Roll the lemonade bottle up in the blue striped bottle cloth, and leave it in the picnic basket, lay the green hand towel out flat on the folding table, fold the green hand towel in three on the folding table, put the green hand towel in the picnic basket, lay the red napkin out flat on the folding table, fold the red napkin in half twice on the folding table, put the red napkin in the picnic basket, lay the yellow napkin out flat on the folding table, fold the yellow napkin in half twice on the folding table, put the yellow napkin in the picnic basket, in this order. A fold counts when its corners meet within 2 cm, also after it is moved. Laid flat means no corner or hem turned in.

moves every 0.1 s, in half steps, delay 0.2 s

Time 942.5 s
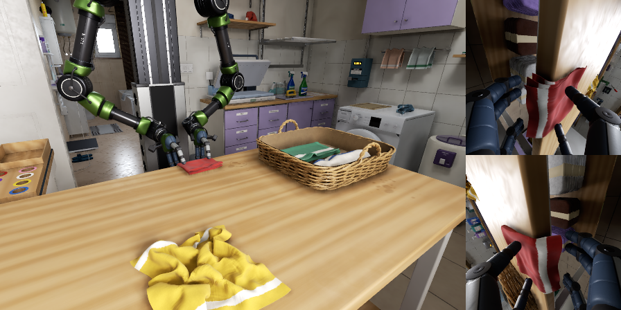C521 R452604473550567445465574558069t500456646i512542647m488543647e349529495 L475604487526568431536427442069t500544646i512458647m488457647e502531589

R506498489 L508498488
R505496493 L505496491
R504492497502498502500 L501492496500500502500
R502488498 L500488498502500502500
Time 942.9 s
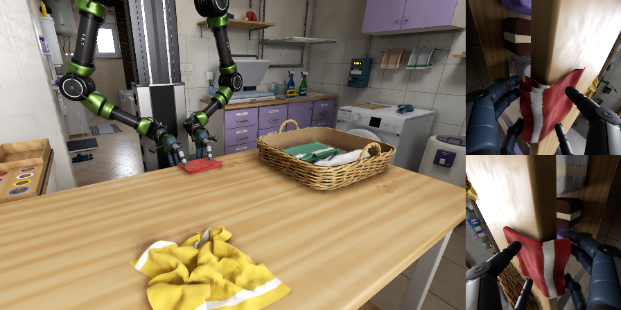C521 R453603470550567445465574558069t500456646i512542647m488543647e349529499 L476604485526568431536427442069t500544646i512458647m488457647e500531590

R500486498502500502500 L500486500
R498486500502500502500 L500486500502500502500
R500488500 L500486502502500502500
R500488502502500502500 L500488502
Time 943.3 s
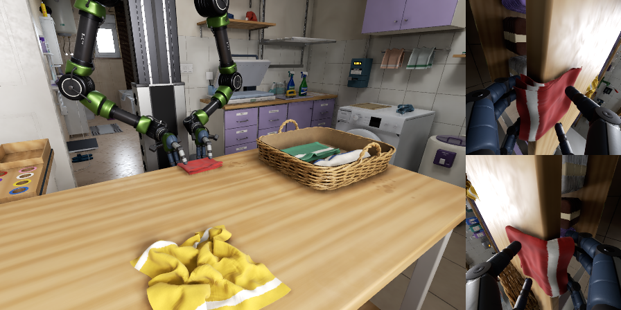C521 R453602470550568447464573558069t500456646i512542647m488543647e348529500 L476602484526569432537428441069t500544646i512458647m488457647e500531591

R500488502 L500488502502500502500
R500488502502500502500 L500490500
L500492500
hold
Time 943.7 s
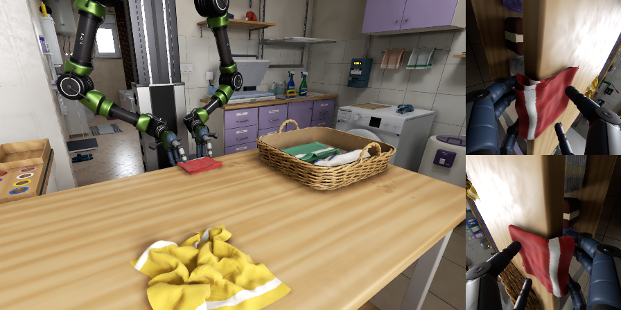C521 R453600470550569447463572559069t500456646i512542647m488543647e347528500 L476600484525570433537429440069t500544646i512458647m488457647e500530592

hold
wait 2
R498496500 L498496502
R498494502 L498494502
R497490505 L499492504
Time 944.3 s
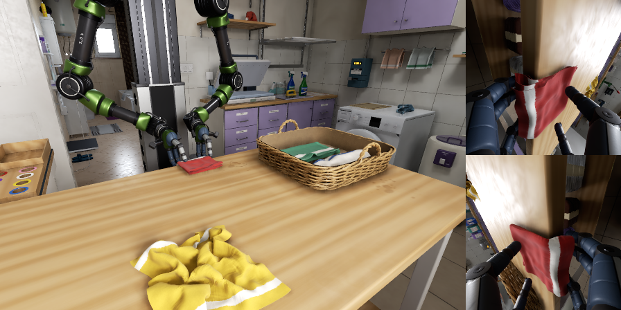C521 R453599470549570448463571560069t500456646i512542647m488543647e346528500 L476599484525570433537429440069t500544646i512458647m488457647e500530592

R497490505 L499490504
R497490505 L499490504
R498490502 L498488502
R500488502 L498488502
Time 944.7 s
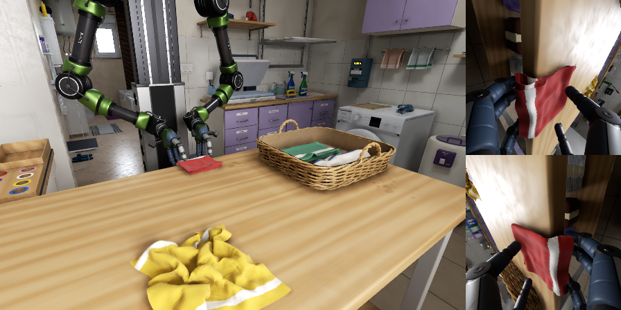C521 R453598470549570448463571560069t500456646i512542647m488543647e346528499 L476598485525570433537429440069t500544646i512458647m488457647e501530593

R500488502 L498488502
R500488502 L498490502
R498490502 L498490502
R500490500 L500490500
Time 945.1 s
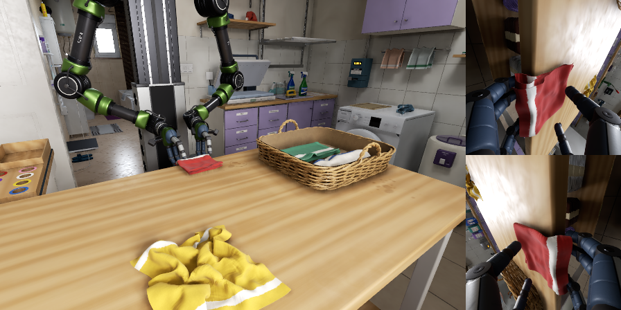C521 R453596471549570448463571560069t500456646i512542647m488543647e345527499 L476596485525570433537429440069t500544646i512458647m488457647e502529593

R500490500 L500488500
R502488498 L502488498
R502490498 L502490498
R502492498
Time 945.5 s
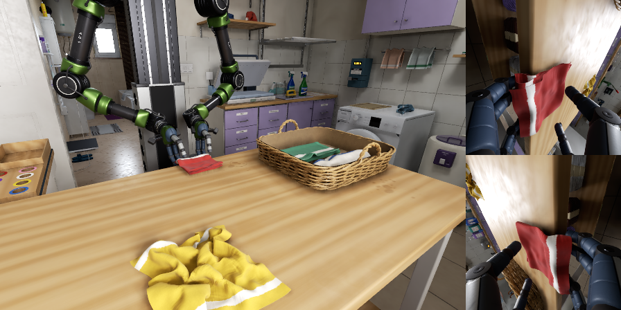C521 R453595471549570448463571560069t500456646i512542647m488543647e344527499 L476595485525570433537429440069t500544646i512458647m488457647e502529594

hold
L500498500
L500498500
hold
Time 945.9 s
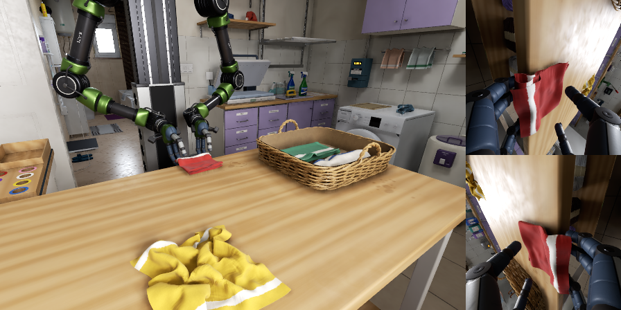C521 R453594470549570448463571560069t500456646i512542647m488543647e344527499 L476594485525570433537429440069t500544646i512458647m488457647e502529594

hold
R496500503 L498500502
R495500505 L497500507
R495500507 L495500509
R495500509 L495498509
R495500509 L495498509
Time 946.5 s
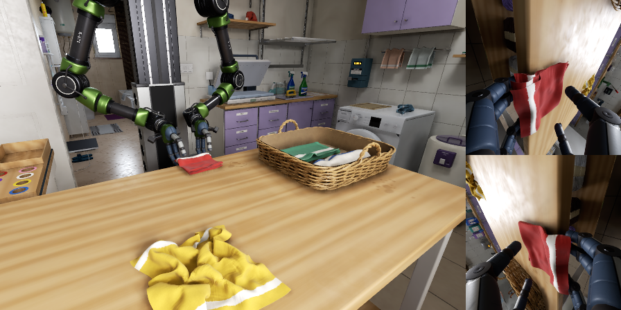C521 R453594471549570448463571560069t500456646i512542647m488543647e344527499 L476594485525570433537429440069t500544646i512458647m488457647e502529594

R495500509 L495500509
R495498509 L493500509
R495498509
L497500507
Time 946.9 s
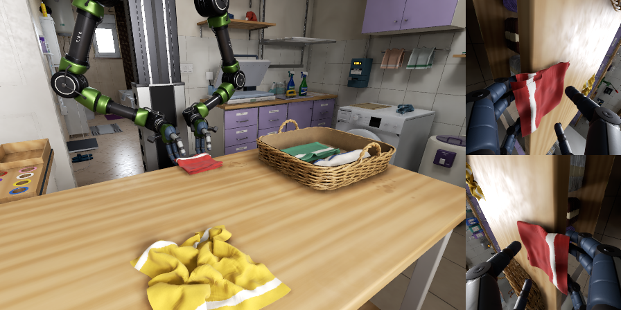C521 R452594472549570448463571560069t500456646i512542647m488543647e344526497 L475594486525570433537429440069t500544646i512458647m488457647e504529594

hold
L498500502
hold
hold
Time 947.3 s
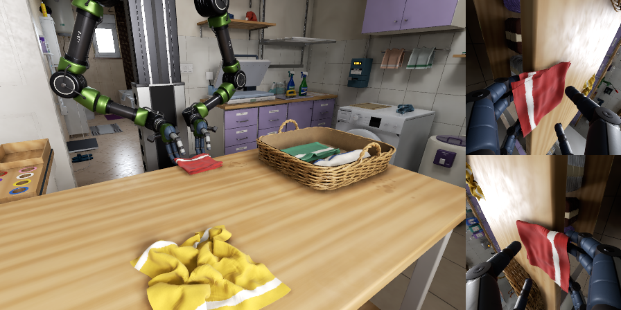C521 R451593473549570448463571560069t500456646i512542647m488543647e344526496 L475594487525570433537429440069t500544646i512458647m488457647e505528593

R498502502t500508500i500492500m500492500 L498502502t500492500i500508500m500508500
R499504504t500512500i500488500m500488500 L498504502t500488500i500512500m500512500
R499506504t500512500i500488500m500488500 L499506504t500488500i500512500m500512500
R499506504t500512500i500488500m500488500 L499506504t500488500i500512500m500512500
R497506505t500513500i500488500m500487500 L497506505t500488500i500512500m500513500
R497506505t500513500i500488500m500487500 Lt500487500i500512500m500513500
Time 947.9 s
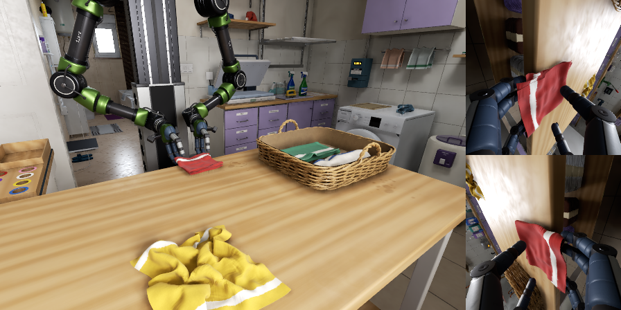C521 R451594473549570448463571560050t500466646i512533647m488533647e344526495 L474594488525570433537429440050t500534646i512467647m488467647e505529593

R497506505t500506500i500495500m500495500 L497506505t500494500i500505500m500505500
R497506505t500506498i500496499m500495499 Lt500494498i500504499m500504499
R497506505t500504500i500497500m500496500 L497506505t500496500i500503500m500504500
R499506504t500504499i500497499m500497499 L497506505t500496499i500503499m500504499
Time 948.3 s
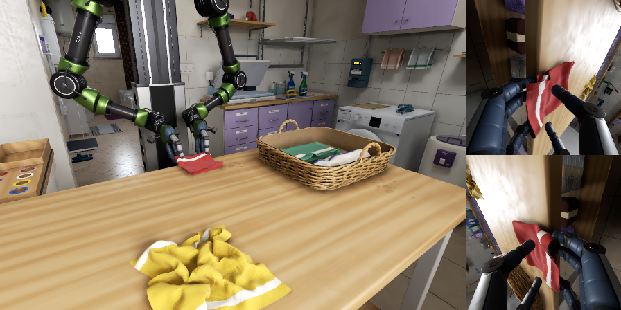C521 R451595474549569448463571560024t500479646i512521647m488520647e344527494 L474595488525570433537429440024t500521646i512479647m488480647e505529592

R499506504t500508497i500494498m500494498 L497506505t500492497i500506498m500507498
R499506504t500501500i500499500m500499500 L499506504t500499500i500501500m500501500
R497506505t500504499i500497500m500496499 L499506504t500496499i500503499m500504499
R496506503t500508497i500494498m500493498 Lt500503502i500500501m500499501
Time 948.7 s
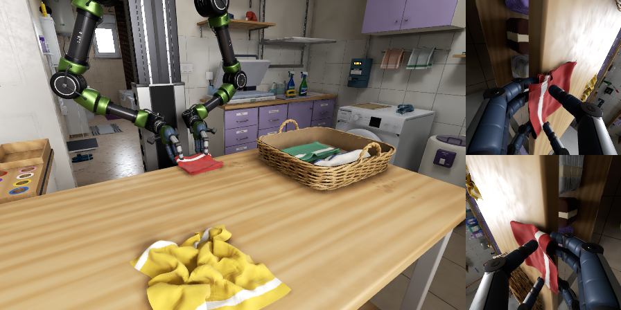C521 R451596474549570448463571560015t500484644i512517646m488517646e345527494 L474596489525570433537429440015t500516644i512482646m488484646e506529591

R496506503t500512495i500490497m500489496 L498506502t500499500i500501500m500502500
R498506502i500492498m500492498 L496506503t500494498i500505499m500506499
R499506504t500502500i500497500m500497500 L497506505t500490496i500508498m500508497
R499506504t500499502i500500501m500500501 L497506505t500493497i500506498m500506498
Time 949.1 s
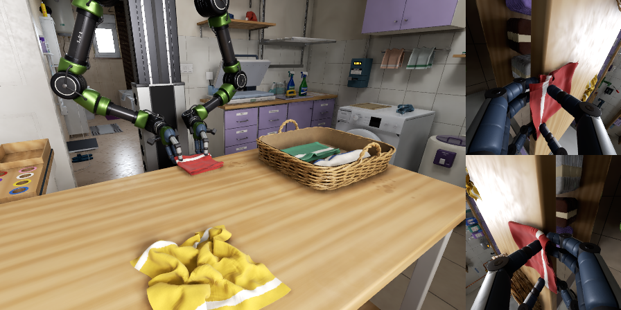C521 R450597475549570448463571560001t500492642i512512644m488510644e345527493 L473597489525570433537429440013t500515645i512484646m488485646e506529591

R499504504t500498502i500501501 L499506504t500498500i500502500m500502500
R499504504t500498502i500501501m500501501 Lt500502502i500499501m500499501
R500504502i500501501 Lt500503502i500498501
R500502498t500498501i500501501m500501501 L502502500
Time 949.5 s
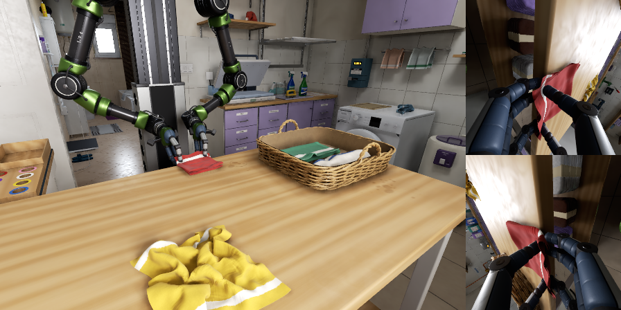C521 R450598475549570448463571560001t500492643i512511645m488509645e346527492 L473598490525570433537429440001t500508642i512489644m488491645e506529590

R501500496 L502502498i500499501m500499501
R501500496 L503500495t500501501i500499501
R503500495t500499501i500501500 Lt500501501m500499501
L501500496t500501501
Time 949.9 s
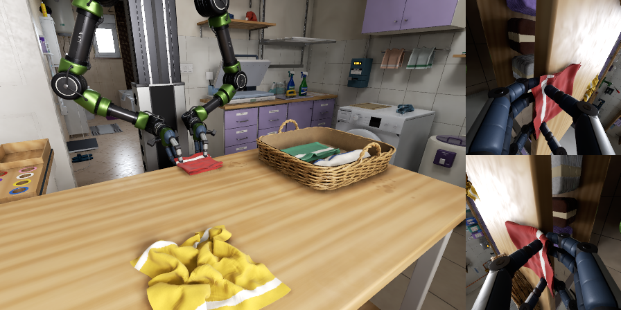C521 R450599475549570448463571560004t500490644i512512646m488510646e346527493 L473599490525570433537429440004t500510644i512488646m488490645e506529590

Rm500501500 L502500498
hold
hold
hold
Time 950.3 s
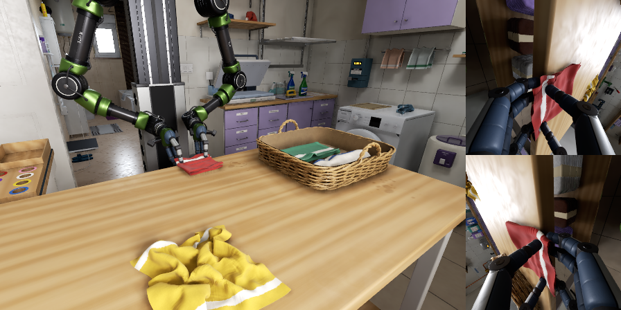C521 R450599474549570448463571560006t500489645i512513646m488511646e346527494 L473599489525570433537429440007t500512645i512487646m488489646e505529590

R498496502t500499500i500501500 L500498502t500501500m500499500
R498494502t500495500i500504500m500504500 L498496502t500504500i500497500m500496500
R497496505t500491500i500507500m500508500 L497496505t500507500i500495500m500493500
R495498507t500490500i500507500m500509500 L497496505t500508500i500494500m500493500
R494500511 L495498507
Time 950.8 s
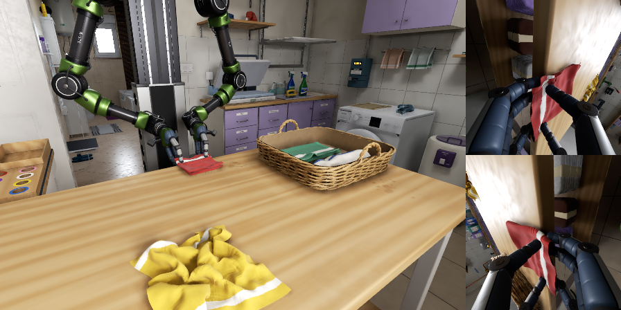C521 R450598474549570448463571560008t500488645i512514646m488512646e346527494 L474598489525570433537429440008t500513645i512487646m488488646e505529591

R492500513 L495498507
R492502513 L495498507
R490502514 L495498507
R490502514 L495498507
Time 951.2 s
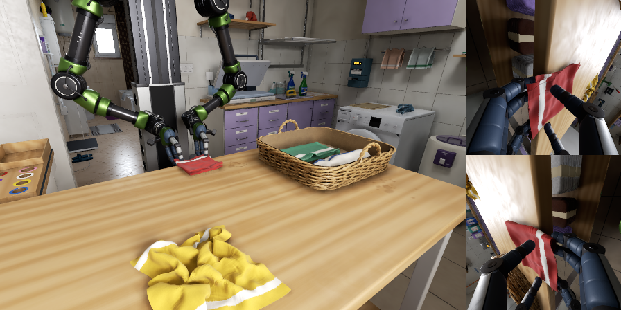C521 R450598476549570448463571560025t500478645i512521646m488520646e346527492 L473598490525570433537429440022t500520645i512481646m488481646e506529590

R490502514 L495500507
R492502513 L497500507
R492502513 L497500507
R492502513
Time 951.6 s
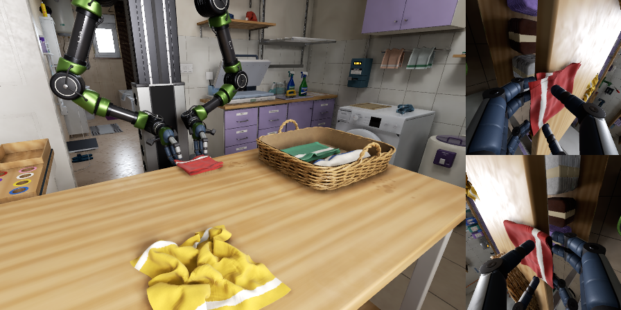C521 R448598478549570448463571560026t500478645i512521646m488521646e347527488 L472598491525570433537429440023t500521645i512481646m488481646e507529589

R492502513 L497498505
R492500513 L497498505
R492500513
hold
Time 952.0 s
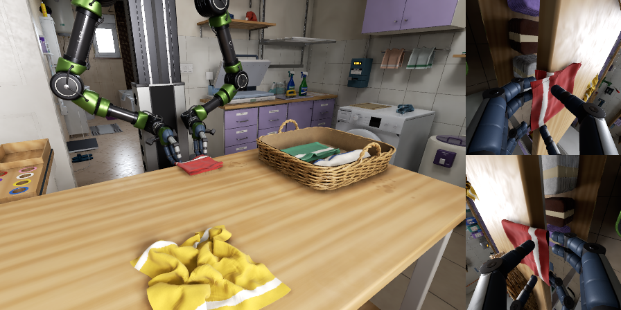C521 R447599480549570448463571560026t500478645i512521646m488521646e348527485 L472598491525570433537429440023t500521645i512481646m488481646e508529589

L498500502
R498500502
hold
hold
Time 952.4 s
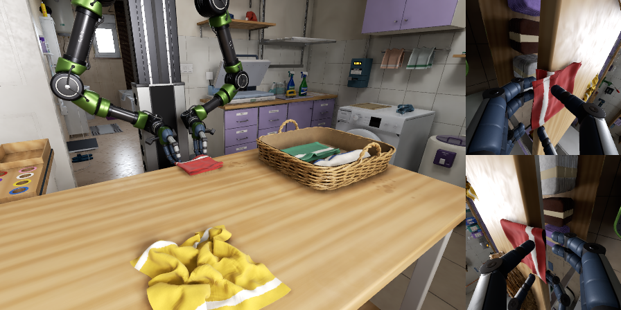C521 R446599481549570448463571560026t500478645i512521646m488521646e350527483 L472598492525570433537429440023t500521645i512481646m488481646e508529589

L500496500
L502494500
L502492498
L502492498
L502492498
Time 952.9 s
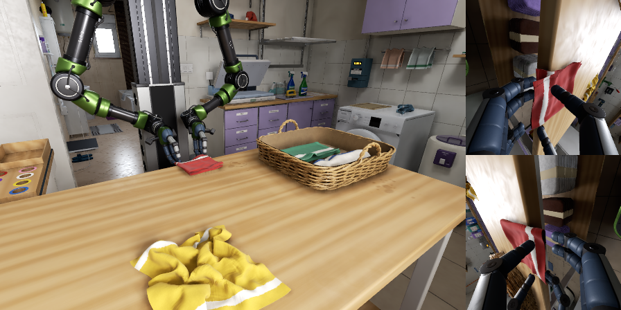C521 R446599481549570448463571560026t500478645i512521646m488521646e350527483 L472597492525570433537429440023t500521645i512481646m488481646e508529589

L502492498
L502490498
L503490495
L503492495
